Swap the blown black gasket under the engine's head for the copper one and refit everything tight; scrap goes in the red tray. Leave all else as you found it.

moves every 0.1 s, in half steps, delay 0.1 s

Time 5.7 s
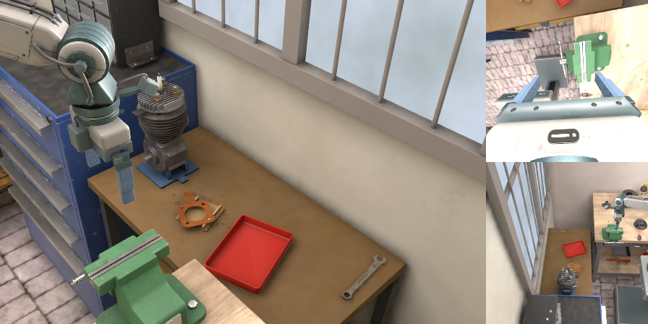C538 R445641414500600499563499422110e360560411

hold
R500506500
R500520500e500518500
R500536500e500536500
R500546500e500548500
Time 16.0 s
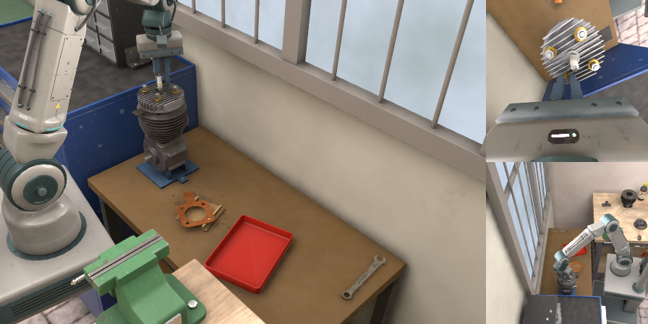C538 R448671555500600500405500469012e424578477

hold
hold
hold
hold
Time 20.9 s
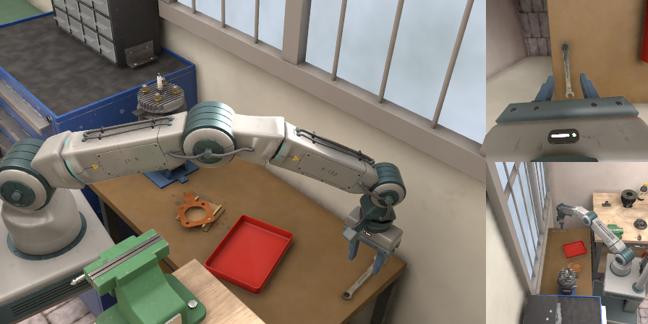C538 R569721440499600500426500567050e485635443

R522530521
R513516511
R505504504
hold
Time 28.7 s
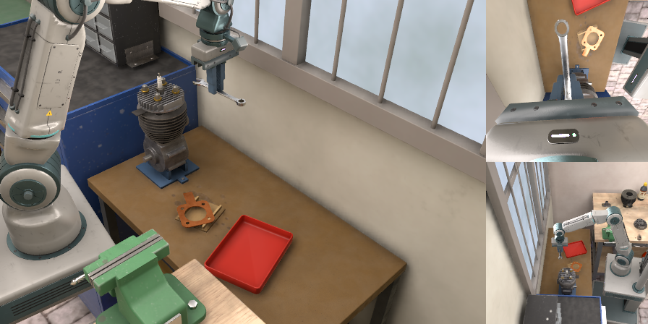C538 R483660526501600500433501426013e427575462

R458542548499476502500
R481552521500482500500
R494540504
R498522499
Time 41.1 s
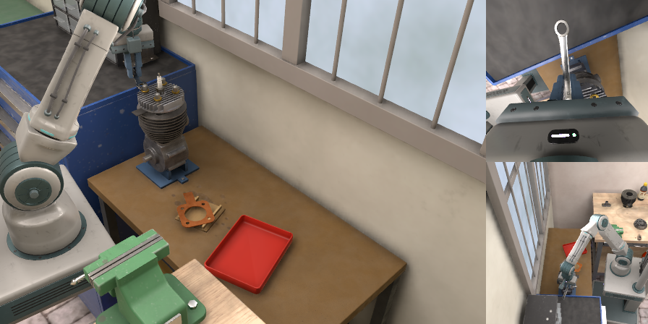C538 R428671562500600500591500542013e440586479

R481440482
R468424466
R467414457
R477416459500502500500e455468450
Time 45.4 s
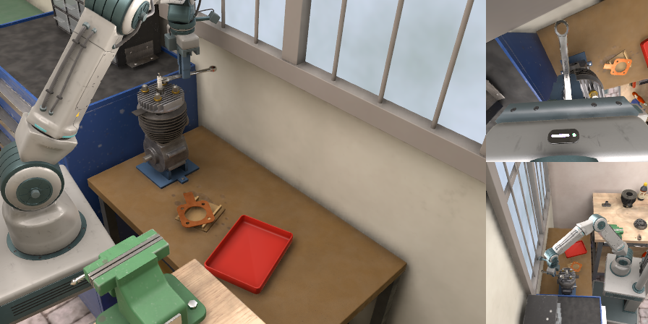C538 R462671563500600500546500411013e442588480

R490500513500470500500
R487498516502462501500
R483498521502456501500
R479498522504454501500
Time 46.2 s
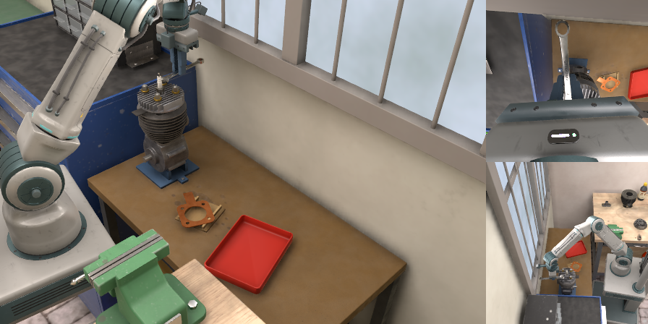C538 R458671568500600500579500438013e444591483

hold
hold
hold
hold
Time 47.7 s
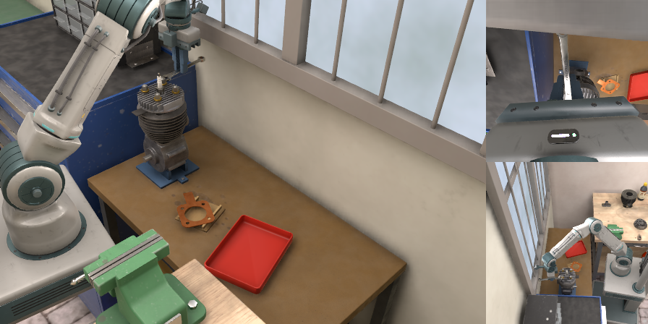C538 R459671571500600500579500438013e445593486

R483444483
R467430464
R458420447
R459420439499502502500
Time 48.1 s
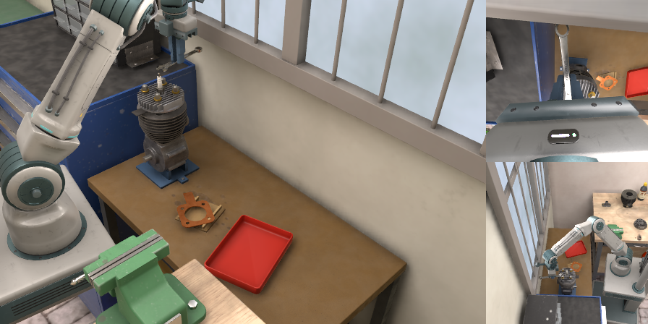C538 R456661568500600500579500438013e442589482

R468434438499510502500
R476452439497524501500
R488470442498546499500
R498482444498566499500
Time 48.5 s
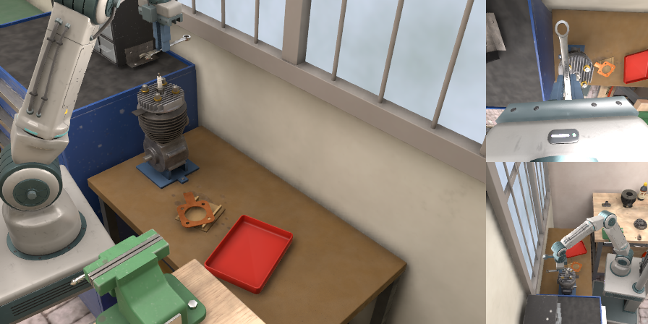C538 R449647556500600500574500432013e431579470

R506492436500576500500
R509498426499576502500
R511500416499576502500
R512500414500578500500
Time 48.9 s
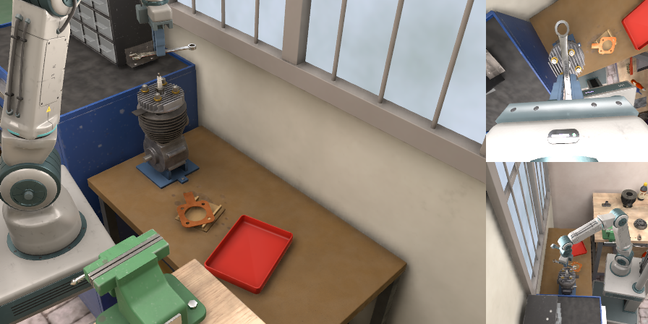C538 R450645545500600500539500408013e417572462

R512500421498576499500
R511500429498574499500
R513506445499576502500
R516516459500574500500
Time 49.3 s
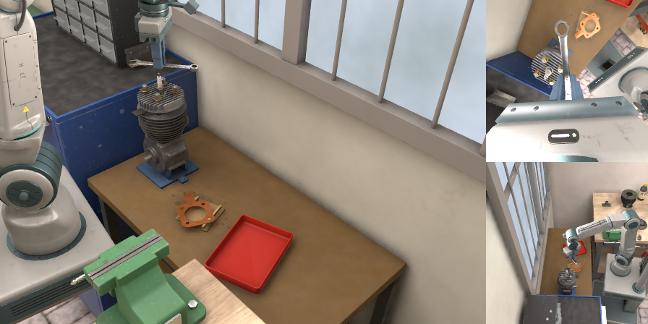C538 R452645526500600500479500402013e401569456

R525536473498548499500
R537554489498520499500
R546574507
R548582521e599514511
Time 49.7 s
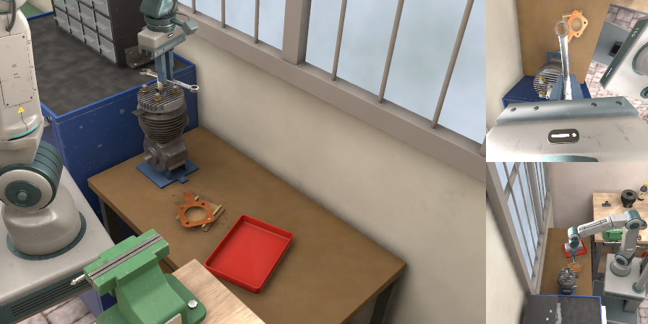C538 R457652520500600500446500416013e402569456

R539578526
R528562522
R512540513
R502520505
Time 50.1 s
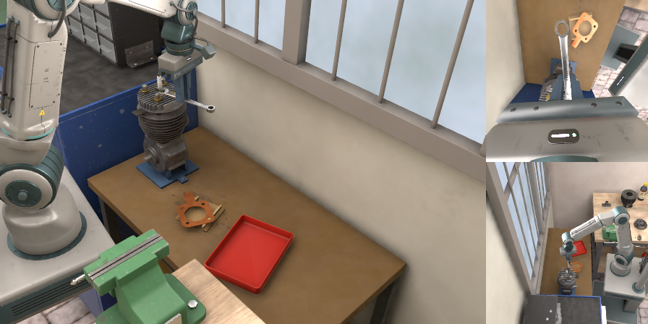C538 R465667524500600499446499416013e420573458

hold
R501500498
hold
hold
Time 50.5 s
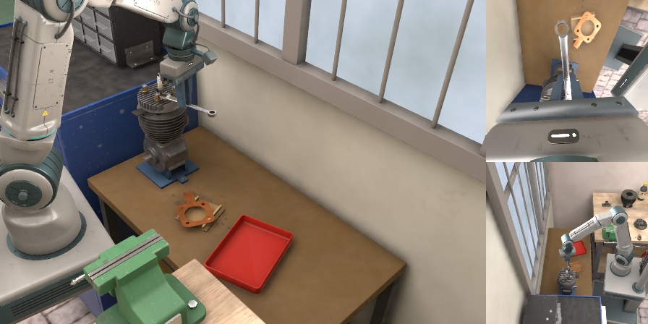C538 R465670525500600500446500416013e422573459

hold
R495500502
R490500503
R488502504
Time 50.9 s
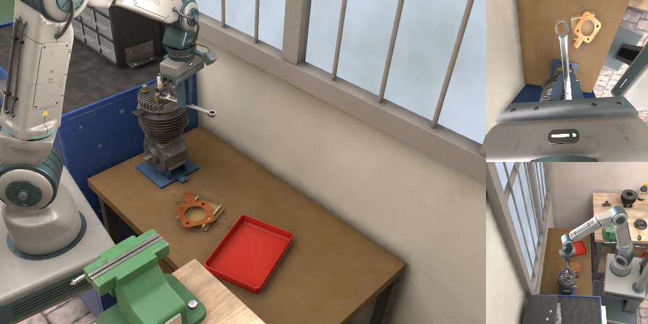C538 R465670525500600500446500416013e422573459

R489504502
R488504504501500503500
R489502502
R489500502
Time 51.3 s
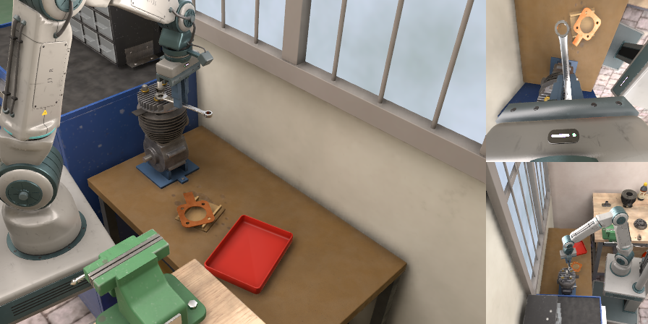C538 R463671526500600500446500416013e421573459

R491500501
hold
hold
R502498501500494500500
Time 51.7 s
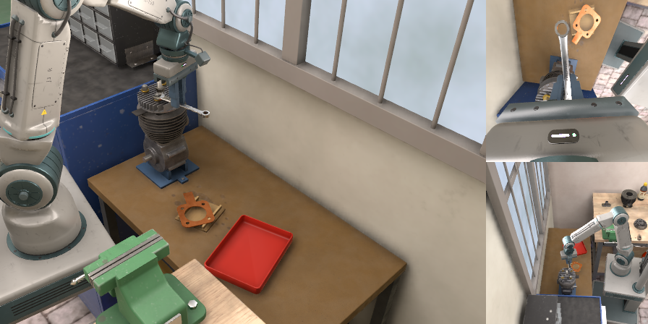C538 R461671526500600500446500416013e420573459

R504498506500486500500
R505498510500476500500
R505500515500468500500
R507500520501462498500
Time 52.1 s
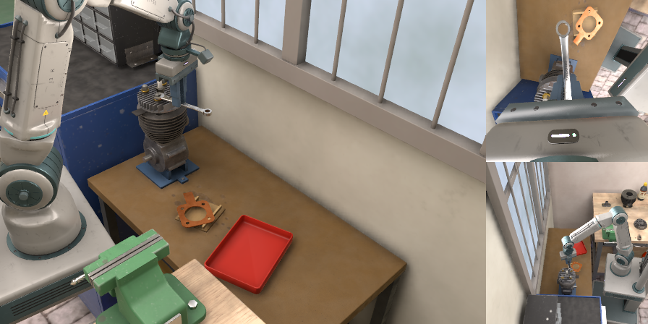C538 R462671527499600500452500412013e421573459

R510500525501458498500
R509500527503456499500
R505500526503456499500
R501500515503470499500
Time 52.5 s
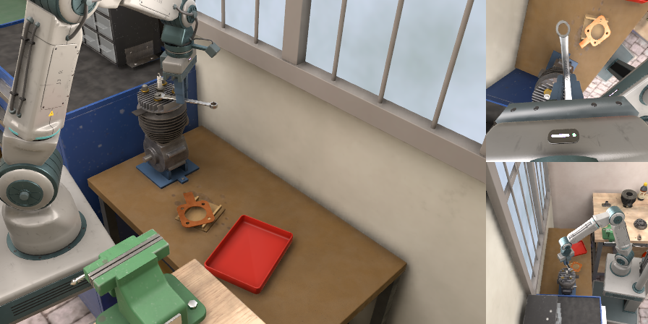C538 R463671531499600500478499402013e426575461

R500500511501480498500
R499500504500490500500
hold
hold
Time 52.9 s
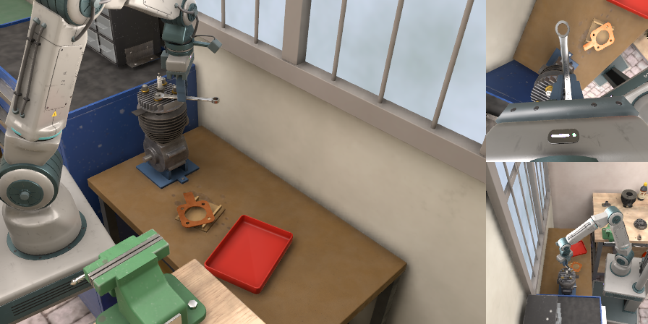C538 R463671534500600500490500400013e428576461

R500498496500506500500
R500498494500510500500
R507498494500508500500
R515500500
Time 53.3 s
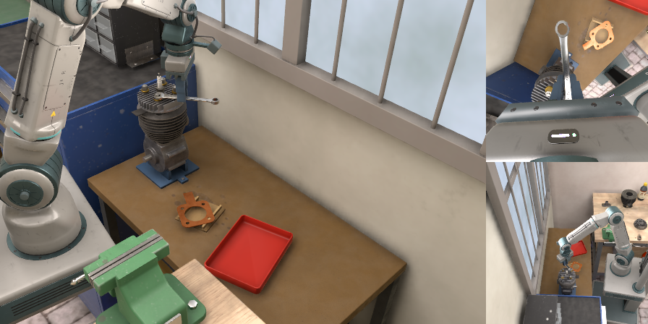C538 R463671533500600500486500401013e427575461

R521500502e522508500
R521498502
R513482501
R508468497500504500500
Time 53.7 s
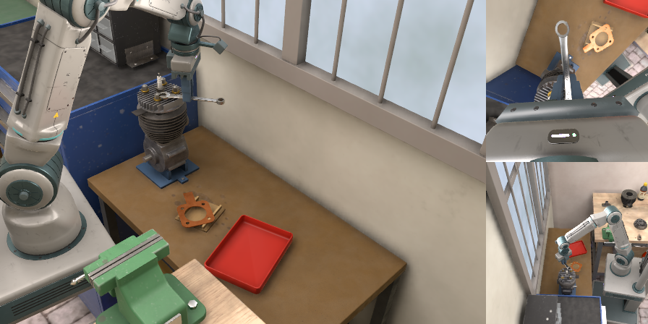C538 R467671533500600500485500401013e430576461

R521456480500516500500
R542458458500530500500
R563472439500536500500
R574490426500538500500
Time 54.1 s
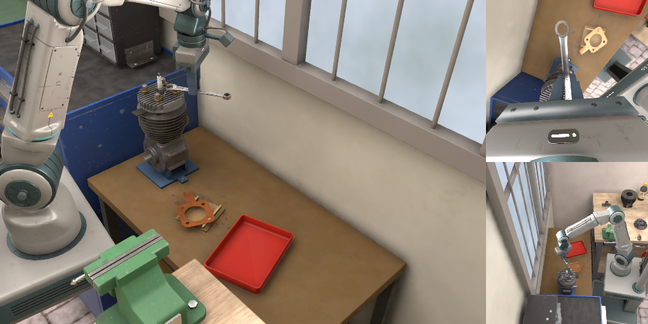C538 R473662527500600500471500404013e427575459

R581500420500536500500
R582500416500536500500e518504475
R581500418498536499500e523508475
R581500418498538499500
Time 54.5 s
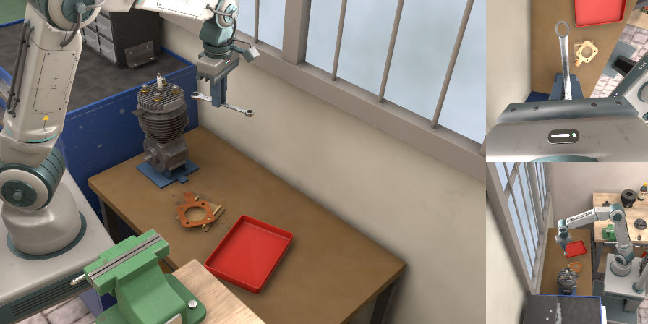C538 R487662513500600501451500413013e428575454

R581500420500538500500
R581500420500536500500
R581500418500536500500
R581500418500536500500
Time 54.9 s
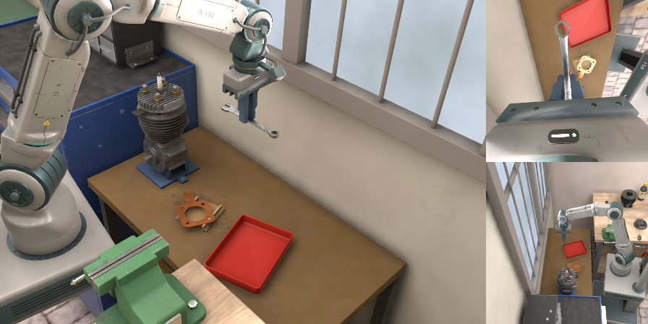C538 R505662494499600500427500431013e433577450

R583500419498536499500
R581500418498536499500e546524475
R581500420500536500500
R581500418501536498500
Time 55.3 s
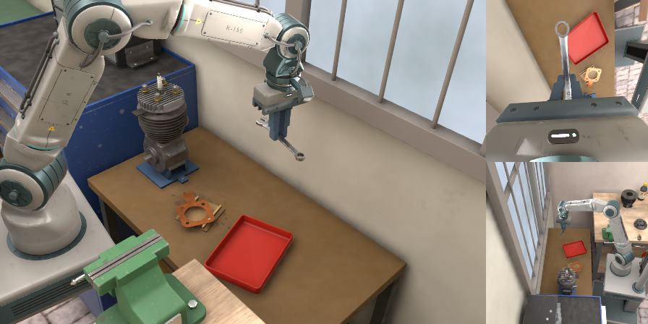C538 R520662479499600500414499449013e442581446

R583502419501536498500
R581506420500538500500
R580514422500538500500
R576524427498540499500
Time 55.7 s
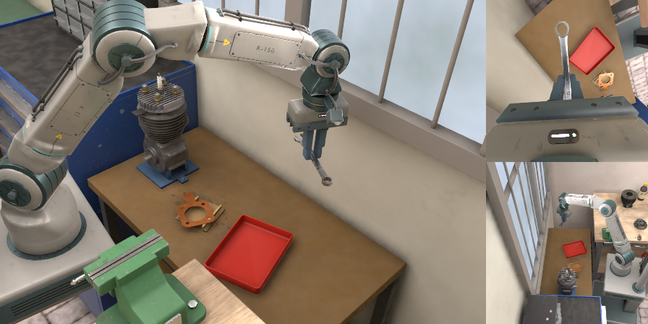C538 R538663460499600501403499477013e452588442

R571532433498540499500e557556481
R564538439500540500500
R558548445500540500500
R552556456500540500500
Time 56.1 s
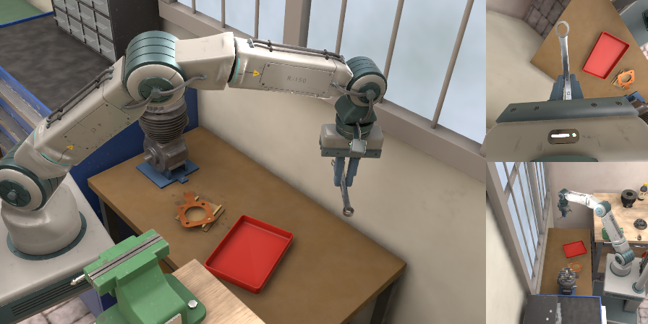C538 R551669448499600500400499502013e464600438

R546564464498538499500
R540572468498540499500
R533582476500540500500
R527588485500540500500
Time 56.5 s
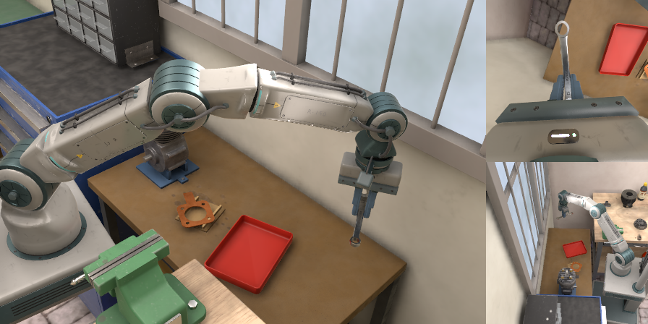C538 R562684439499600500406499533013e474612437

R523596492501540498500
R516604498501540498500
R513610505500536500500e525554501
R515610510500532500500
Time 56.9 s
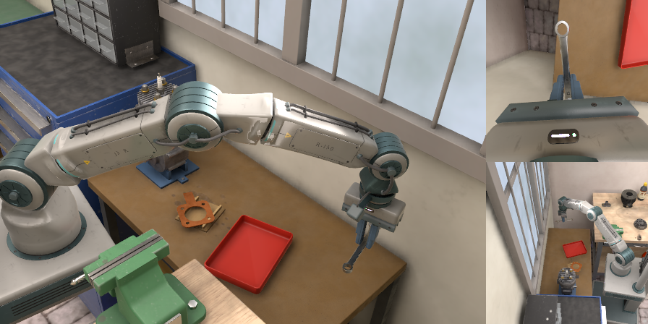C538 R565701438500600500417500556013e480622438

R521610519500520500500
R524604522
R520592521
R515572512
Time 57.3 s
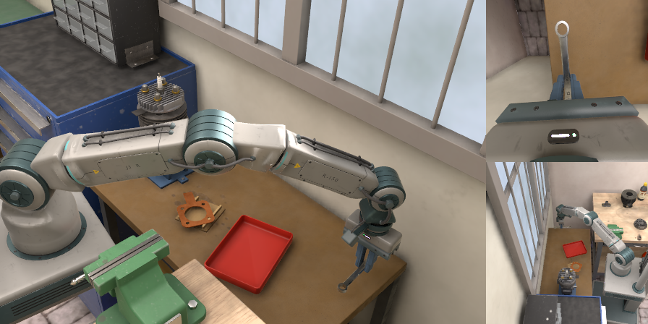C538 R569724441499600500426499567013e486637440

R508552507
R503536503
R500522500
R500508500
